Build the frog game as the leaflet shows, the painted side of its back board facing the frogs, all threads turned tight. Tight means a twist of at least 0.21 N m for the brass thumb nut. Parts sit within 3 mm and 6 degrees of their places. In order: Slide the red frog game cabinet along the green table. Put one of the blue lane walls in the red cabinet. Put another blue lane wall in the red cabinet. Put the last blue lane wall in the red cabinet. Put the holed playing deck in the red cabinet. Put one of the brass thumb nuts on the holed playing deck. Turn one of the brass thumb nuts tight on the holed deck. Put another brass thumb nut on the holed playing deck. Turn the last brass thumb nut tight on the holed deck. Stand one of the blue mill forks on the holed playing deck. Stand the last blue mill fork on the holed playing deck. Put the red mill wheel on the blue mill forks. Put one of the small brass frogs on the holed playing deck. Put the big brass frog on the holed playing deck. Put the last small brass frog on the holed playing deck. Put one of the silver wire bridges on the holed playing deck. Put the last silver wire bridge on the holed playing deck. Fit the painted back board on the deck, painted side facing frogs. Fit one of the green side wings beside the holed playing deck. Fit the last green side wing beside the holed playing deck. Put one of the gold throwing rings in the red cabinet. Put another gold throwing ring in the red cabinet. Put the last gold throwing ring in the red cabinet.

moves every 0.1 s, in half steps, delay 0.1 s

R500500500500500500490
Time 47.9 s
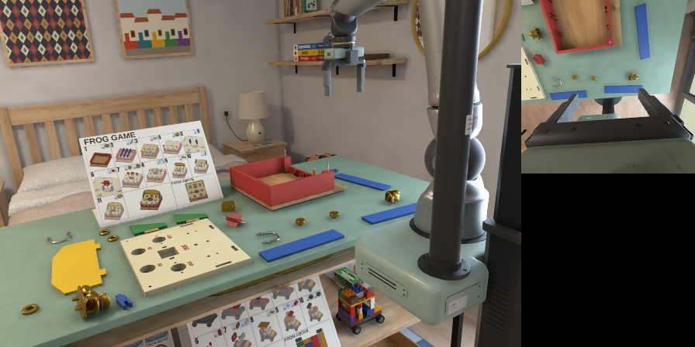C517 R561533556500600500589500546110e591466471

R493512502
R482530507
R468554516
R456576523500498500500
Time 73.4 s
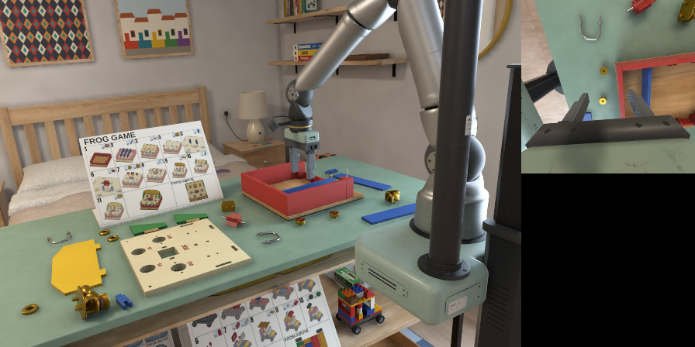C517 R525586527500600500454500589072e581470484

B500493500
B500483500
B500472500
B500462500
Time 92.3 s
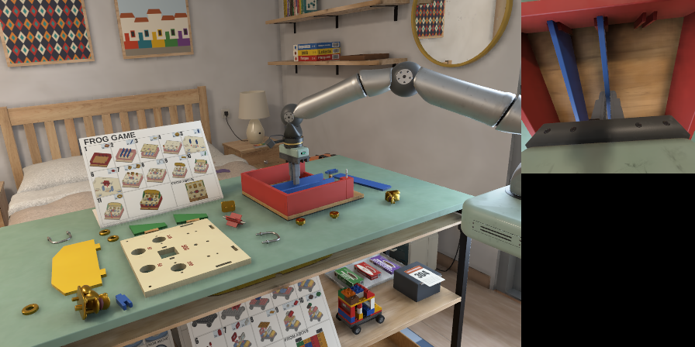C517 R523609577500600500450500587007e604525545

hold
R500502500500500500523
hold
hold
hold
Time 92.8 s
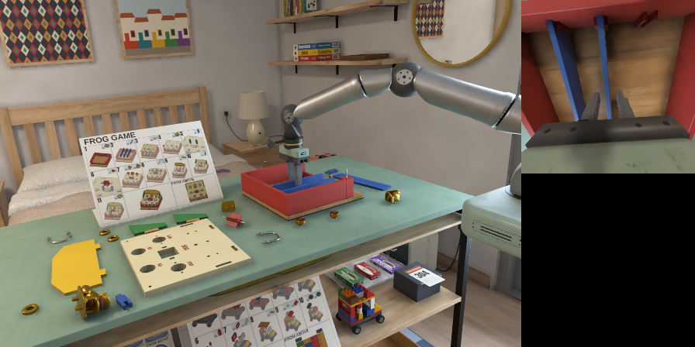C517 R523610577500600500450500587030e604525545

R499494502
R499474502
R506454502500502500540
R520442510500508500540
R542450521500518500528
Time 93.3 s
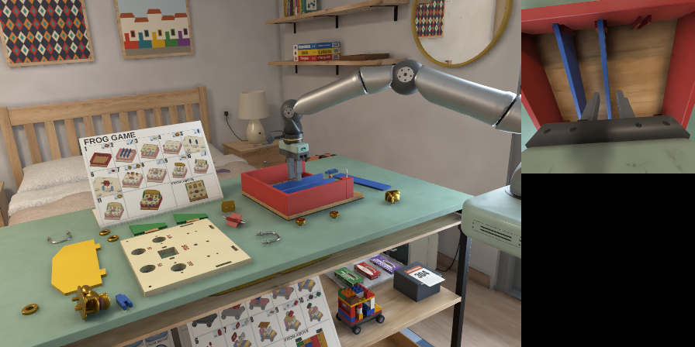C517 R524603577500600500452500587059e606520545

R572478538500534500500
R593506548500546500500
R590512546500552500500
R579504538500556500500
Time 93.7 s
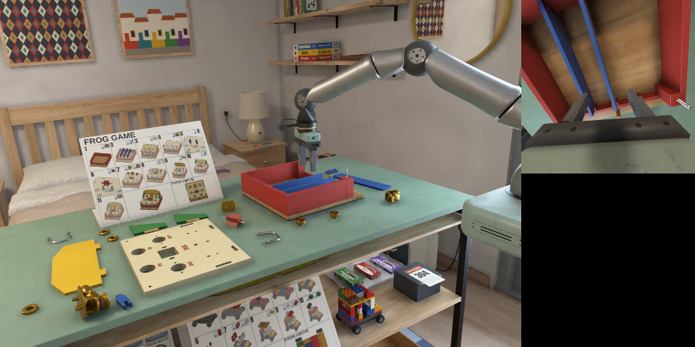C517 R541599586500600500478500598072e617507548

R568500535500558500500
R567500537498558499500
R567500534498556499500
R568502535500556500500
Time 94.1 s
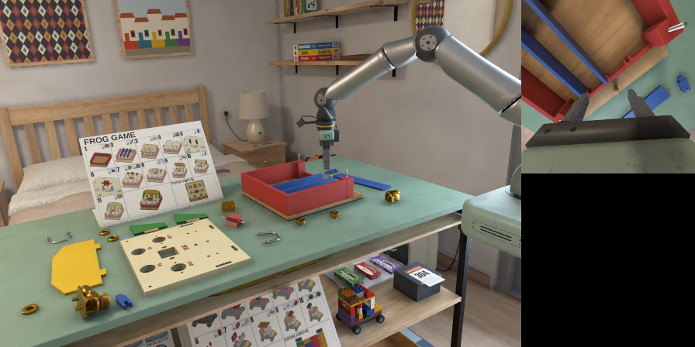C517 R556600593500600500522500597072e624500548

R571506535500556500500
R572514538500556500500
R576530538501550498500
R574542537501542498500
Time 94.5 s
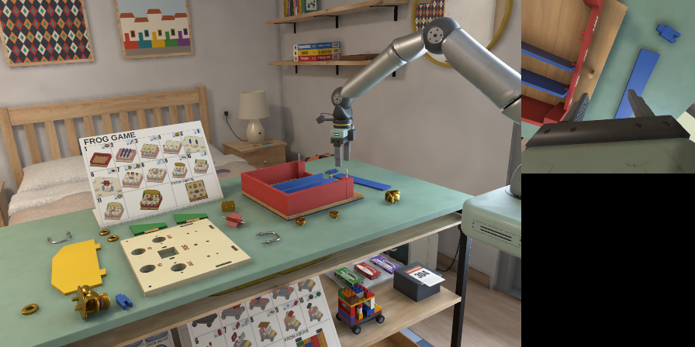C517 R572602601500600500561500579072e630496549

R561542532500532500500
R545536523498522499500
R531524515498514499500
R519514509500508500500
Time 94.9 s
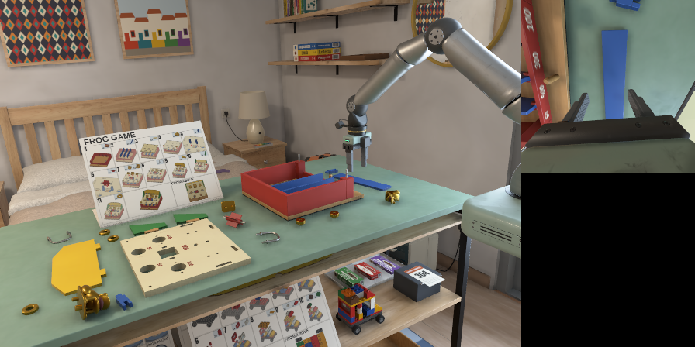C517 R585611608500600500577500563072e632498553

R509506504502504501500
R503504502500502500500
hold
hold
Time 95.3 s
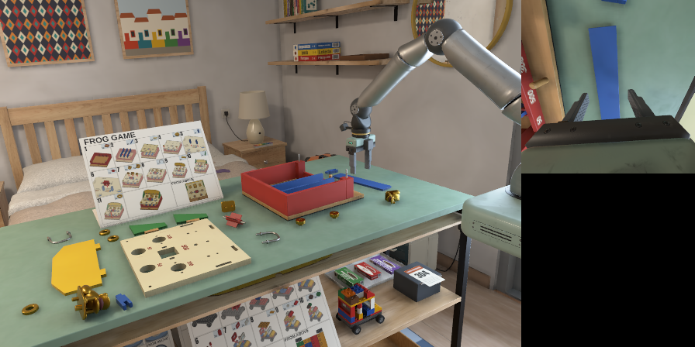C517 R587612609500600500579500561072e632498553

hold
hold
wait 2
R500516500
R500532500
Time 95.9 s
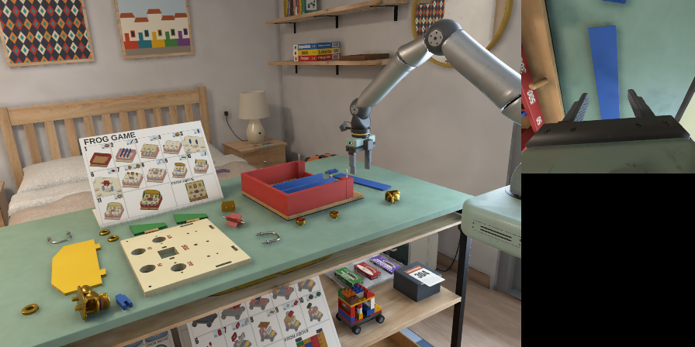C517 R587613609500600500579500561072e632499554

R500540500
R500536500
R500530500
R500522500
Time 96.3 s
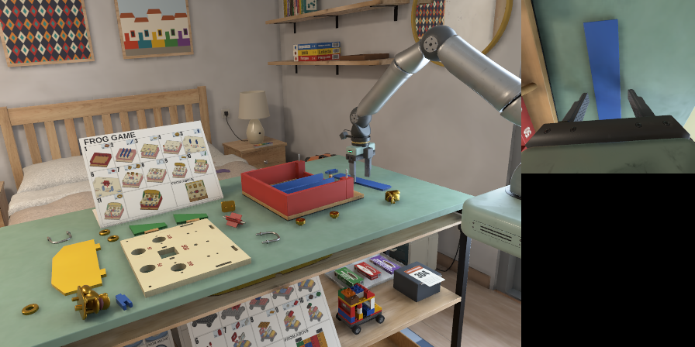C517 R587621609500600500579500561072e630503556

hold
hold
R500500500502500501465
hold
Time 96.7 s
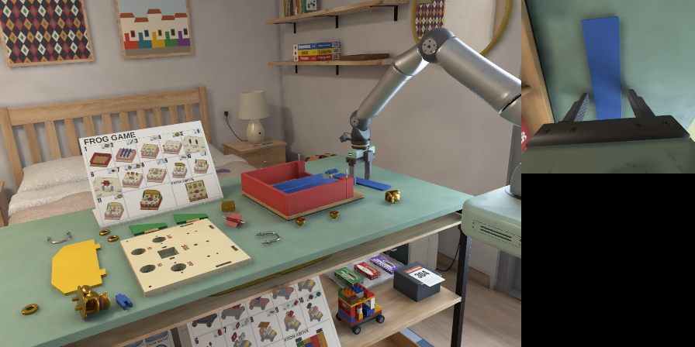C517 R587623608500600500579500561061e629503556

hold
hold
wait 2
R498476499
R499452492500498500500
